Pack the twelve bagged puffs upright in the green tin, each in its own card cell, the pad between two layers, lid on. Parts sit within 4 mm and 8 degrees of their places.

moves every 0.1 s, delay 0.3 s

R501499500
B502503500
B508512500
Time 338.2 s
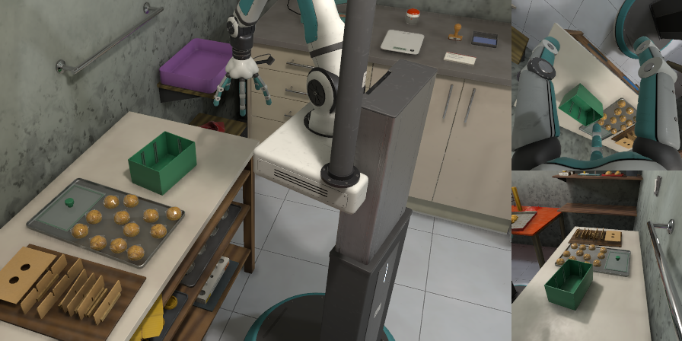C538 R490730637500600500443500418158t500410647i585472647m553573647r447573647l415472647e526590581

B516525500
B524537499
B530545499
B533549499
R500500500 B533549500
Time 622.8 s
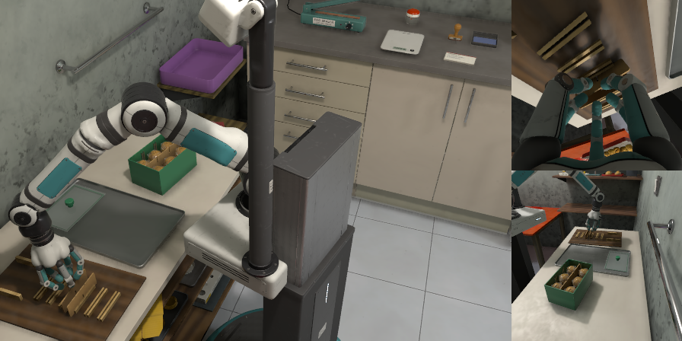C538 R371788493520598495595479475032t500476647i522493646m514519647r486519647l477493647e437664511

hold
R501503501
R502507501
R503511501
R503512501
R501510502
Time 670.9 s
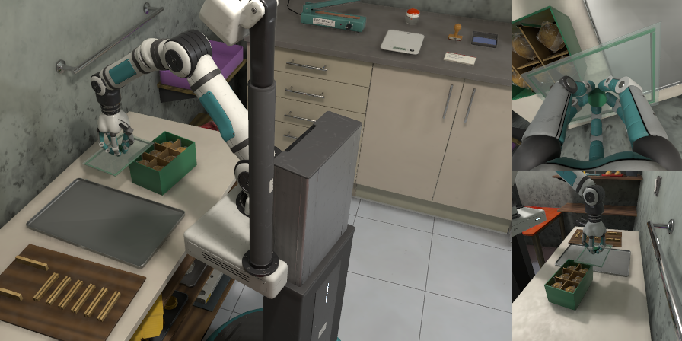C538 R391765616500600500402500520022t500482646i518494647m511516646r488515646l482494646e462651561

R542503526500502500500
R536507523
R523511515500501500500
R511512507
R504507502
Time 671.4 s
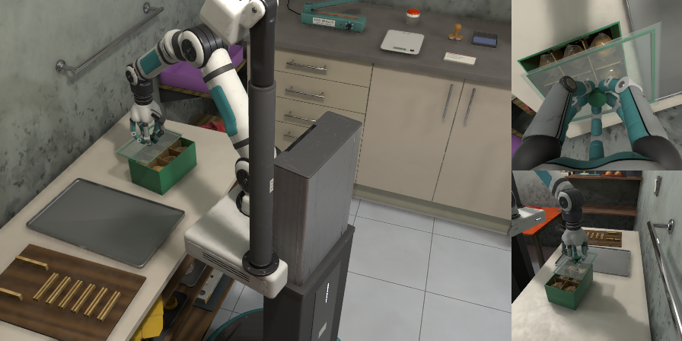C538 R414766631500600499403500524022t500482646i518494647m511516646r488515646l482494646e471649566

hold
R501499499
hold
Ri488505493m494489494r508491494
hold
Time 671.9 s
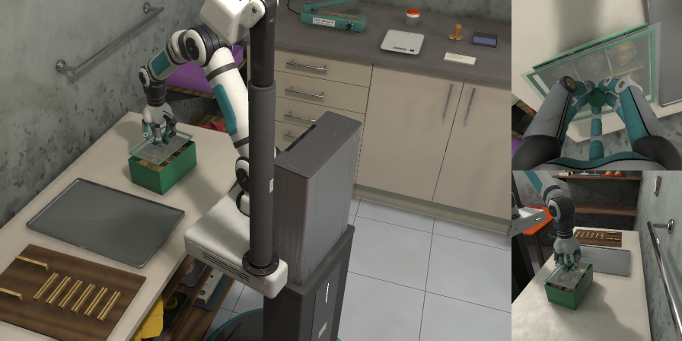C538 R418770634500600499403500524022t500482646i518494647m511516646r488515646l482494646e471650568

hold
hold
hold
R500499499
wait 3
R502503500
R502507500500501500500
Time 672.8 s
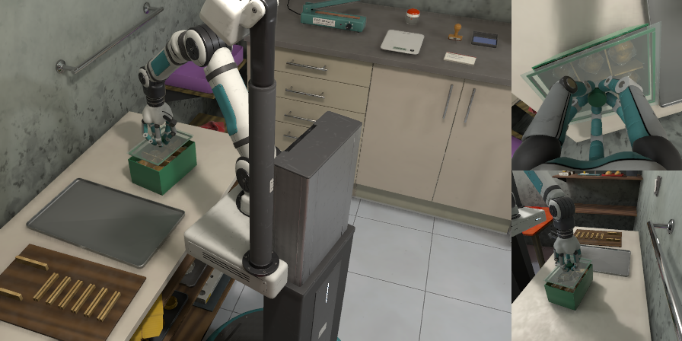C538 R418770633500600499403500524022t500482646i518494646m511516646r489515646l482494646e471650568

R502509499
R501508499
R501507500
R501506500
R501505500
R501505499
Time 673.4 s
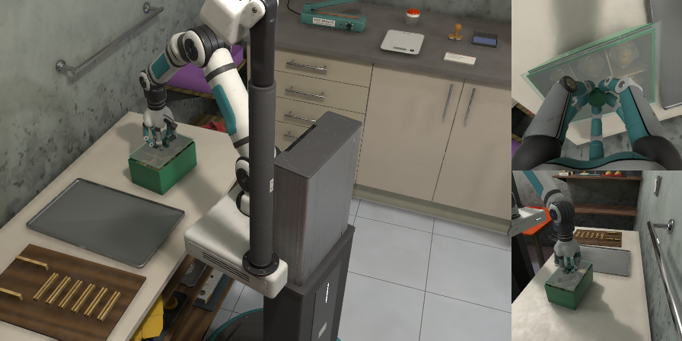C538 R418774633500600499403500525022t500482646i518494646m511516646r489515646l482494646e470651569

R501507499
R501509499
R501510500
R501510500
Ri488504494m493490494r508490494
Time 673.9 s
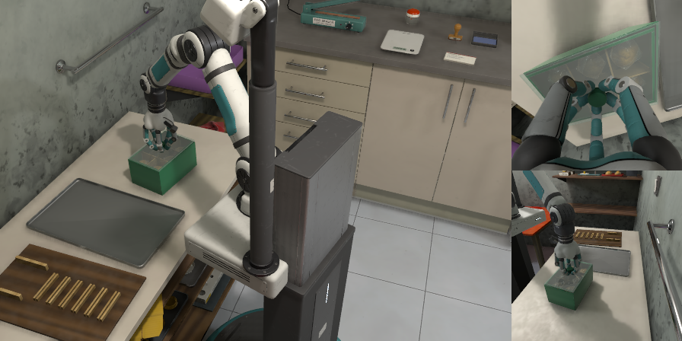C538 R418776633500600500403500525022t500482646i518494646m511516646r489515646l483494646e469652570

hold
R501507500
R501505500
R501503500
R501501500
R501500500
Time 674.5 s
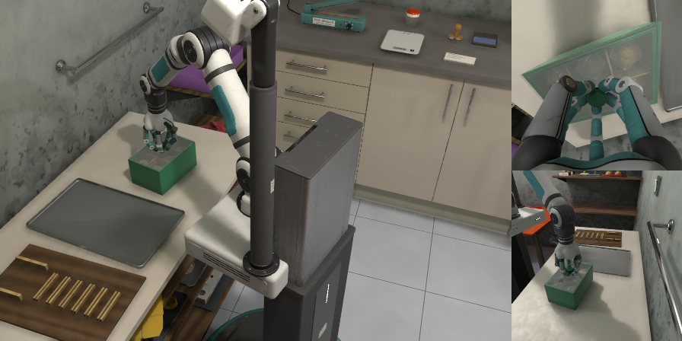C538 R418776633500600499403500525022t500482646i518494646m511515646r489515646l483494646e469653570

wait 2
Rt500504498i494502497m496495497r504495497l505502497
Rt500499500i499500500m500499500r500499500l501500500
Ri501500500m500501500r500501500l499500500
Ri501500500m500501500r500501500
Rt500499500m501501500r500501500l499500500
Ri501500500m501501500r499501500l499500500
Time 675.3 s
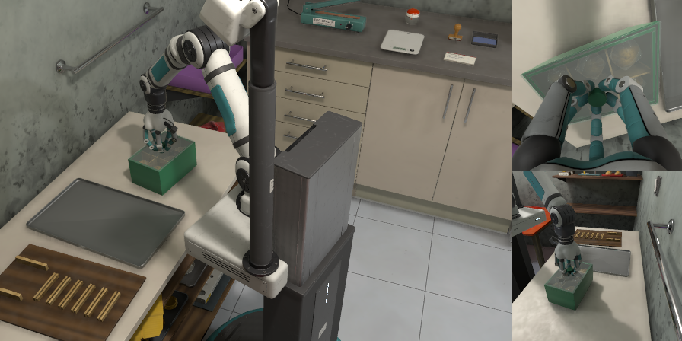C538 R418776633500600499403500525025t500480646i519493646m512517646r488516646l481493646e469652570

Rt500495500i505498500m503504500r497505500l495498500
Rt500489500i510497500m506508500r494509500l490497500
Rt500484500i515496500m509512500r491513500l485496500
Rt500483500i517495500m510514500r490514500l485496501
R501500499t500487500i514496500m508512500r491512500l488496501
Rt500494500m506509500r494509500l491497501
Rt500500501i501500500m501502500r498502500l497499500
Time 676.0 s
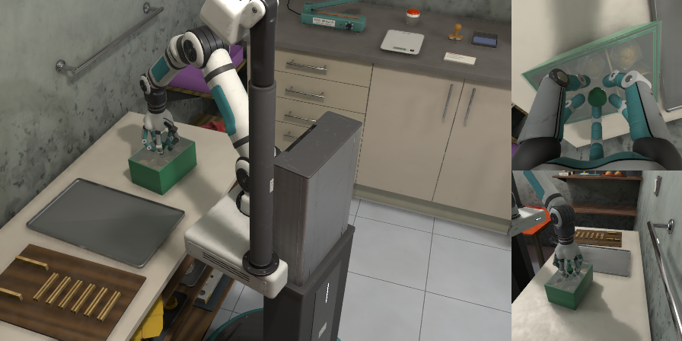C538 R418776634500600499403500525048t500467646i530490646m519525646r482525646l471490646e469652570

Rt500504499i494502499m496495499r504495499l505501499
R501499500t500507499i488504498m492489498r507490498l511503498
Rt500509498i487504497m492488497r509488497l513504497
Rt500507498i490503497m494491497l510504497
R501498500t500506498i492502498m495493498r505493498l506502498
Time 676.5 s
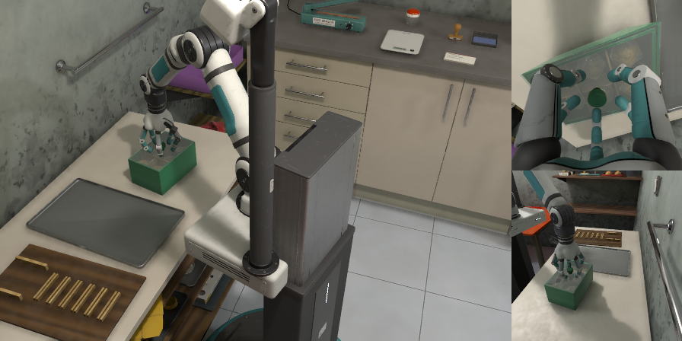C538 R418777633500600499403500525058t500462646i535489645m521530645r478530645l468489645e469652570

R501497500t500496502i506498503m504505503r496505503l491497503
R501497500t500496503m505507504r495507504
R501493499m505507503
R501485499t500499501i504499501
R503477499
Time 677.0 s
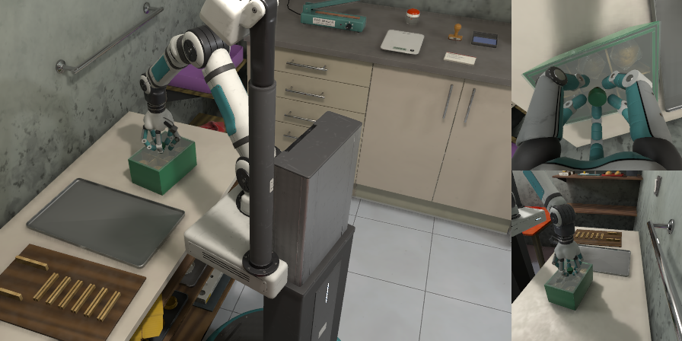C538 R418776634500600499403500525045t500467645i528491645m517524645r483524645l473491645e469652570

R506471498
R513468495
R523467491
R529467489
R529468489
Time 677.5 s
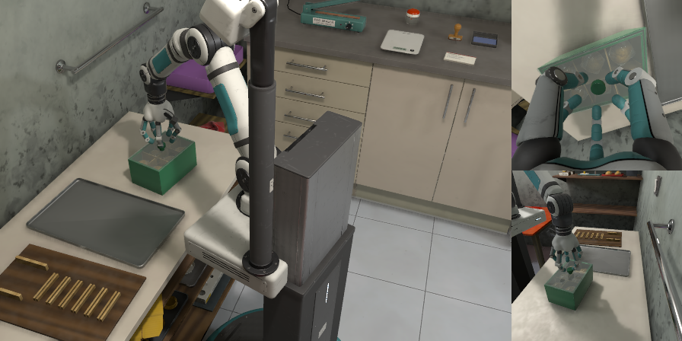C538 R421764632500600500403500525054t500465647i534489646m521528646r480528647l467489646e474646565

R524474491
R517482494
R510490496
hold
hold
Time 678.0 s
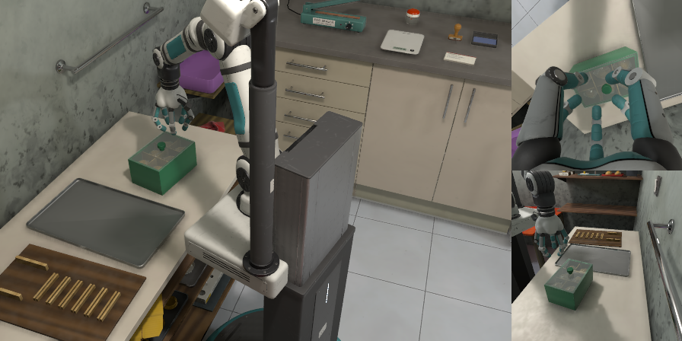C538 R434749627499600500403500525054t500465647i534489646m521528646r480528647l467489646e485638554

hold
R501499500
hold
hold
hold
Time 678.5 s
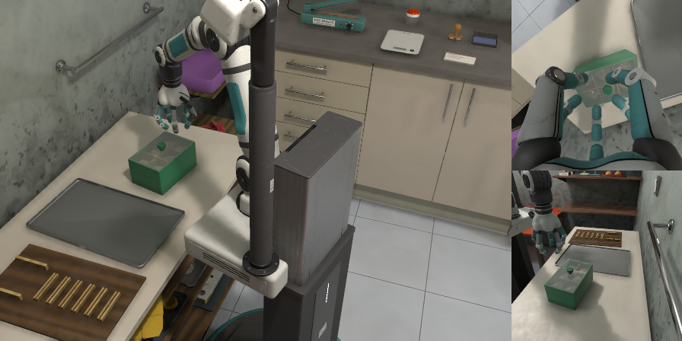C538 R435748627500600499403500525054t500465647i534489646m521528646r480528647l467489646e486638553

hold
hold
hold
hold
hold
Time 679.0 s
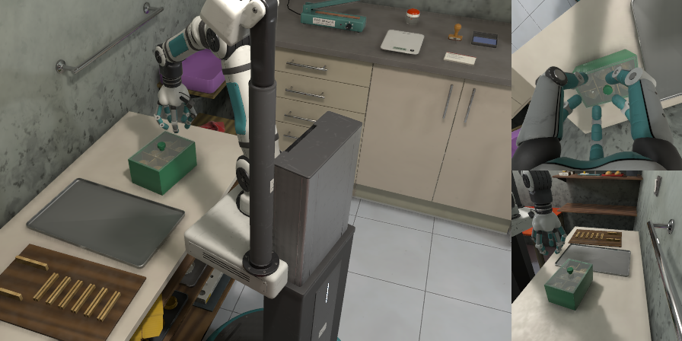C538 R435748627500600499403500525054t500465647i534489646m521528646r480528647l467489646e486638553

hold
hold
hold
hold
hold
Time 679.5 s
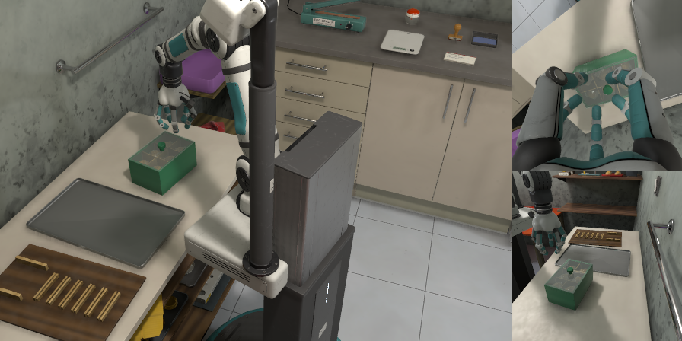C538 R435748627500600499403500525054t500465647i534489646m521528646r480528647l467489646e486638553

done
